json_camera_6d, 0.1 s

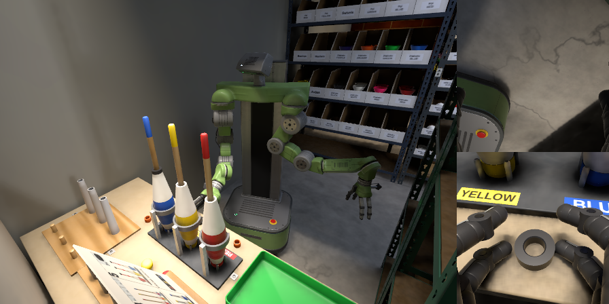R -127 293 1012, -41 77 -49, -87 -18 45, 42, tips 19 -29 146, 18 29 146, -18 29 146, -18 -29 146. L 674 287 1192, 4 89 45, 1 45 -89, 126, tips 18 74 147, 18 -74 147, -18 -74 147, -18 74 147. Base. Camera 1341, -5 -89 -45
{"right": {"position": [-0.127, 0.293, 1.012], "rotation": [-0.255, -0.616, -0.745, -0.875, -0.181, 0.450], "gripper": 0.042, "thumb": [0.019, -0.029, 0.146], "index": [0.018, 0.029, 0.146], "middle": [-0.018, 0.029, 0.146], "ring": [-0.018, -0.029, 0.146]}, "left": {"position": [0.674, 0.287, 1.192], "rotation": [0.999, -0.041, -0.014, 0.006, 0.453, -0.892], "gripper": 0.126, "thumb": [0.018, 0.074, 0.147], "index": [0.018, -0.074, 0.147], "middle": [-0.018, -0.074, 0.147], "ring": [-0.018, 0.074, 0.147]}, "base": [0.000, 0.000, 0.000]}

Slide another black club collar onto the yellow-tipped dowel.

{"right": {"position": [-0.127, 0.292, 1.011], "rotation": [-0.255, -0.616, -0.745, -0.875, -0.181, 0.449], "gripper": 0.034, "thumb": [0.019, -0.025, 0.146], "index": [0.018, 0.024, 0.146], "middle": [-0.018, 0.024, 0.146], "ring": [-0.018, -0.024, 0.146]}, "left": {"position": [0.674, 0.287, 1.192], "rotation": [0.999, -0.041, -0.014, 0.006, 0.452, -0.892], "gripper": 0.126, "thumb": [0.018, 0.074, 0.147], "index": [0.018, -0.074, 0.147], "middle": [-0.018, -0.074, 0.147], "ring": [-0.018, 0.074, 0.147]}, "base": [0.000, 0.000, 0.000]}
